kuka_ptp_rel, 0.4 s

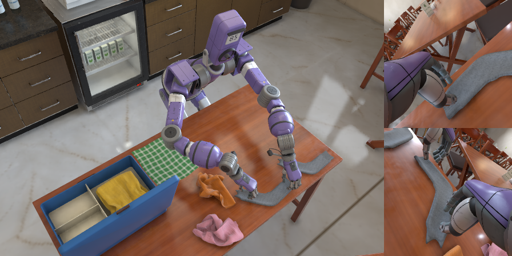R joints 111 49 -72 78 81 -56 -3, 671 -234 44, 2 2 -100, 87 50 3, 25, tips 15 27 124, 21 67 125, 4 68 125, -12 68 121. L joints 121 -6 -80 29 61 -55 28, 758 -48 45, 3 -1 -100, -98 21 -3, 26, tips 15 -27 124, 21 -67 125, 4 -67 125, -13 -68 121. Torso joints 261. Base. Camera 1143 -976 1486, -50 41 -77, 61 80 3

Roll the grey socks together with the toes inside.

R: PTP_REL {A1 -2.67, A2 -0.75, A3 -0.23, A4 -0.99, A5 -1.14, A6 2.68, A7 -0.46}
R: GRIP(25.5)
L: PTP_REL {A1 -2.40, A2 -0.82, A3 -0.27, A4 -1.28, A5 -1.45, A6 2.32, A7 0.42}
L: GRIP(25.8)
